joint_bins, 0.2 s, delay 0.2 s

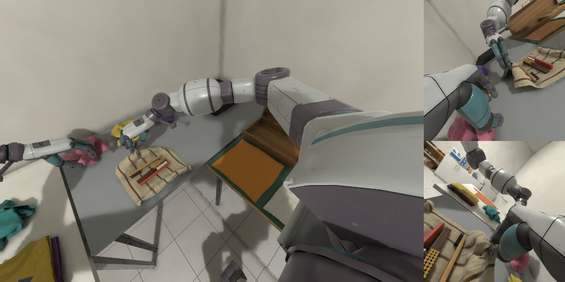R joints 98 51 -90 94 138 -36 -83, 737 -88 898, 19 41 -89, 3 91 42, 0, tips 21 47 154, 30 63 155, 6 60 154. L joints 85 34 -57 73 107 -69 -65, 819 87 901, 2 -26 -97, -3 97 -26, 40, tips 21 -27 153, 30 -88 155, 6 -88 154. Torso joints 453. Base. Head -45 48. Camera 185 -56 1409, 47 -47 -74, -71 -71 0

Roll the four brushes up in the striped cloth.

128 128 128 128 128 128 128 0 128 128 128 128 128 128 128 128 128 125 131 129 135 126 134 133 96 128 130 128 128 125 128 128 126 128 128 128 128 128 128 128
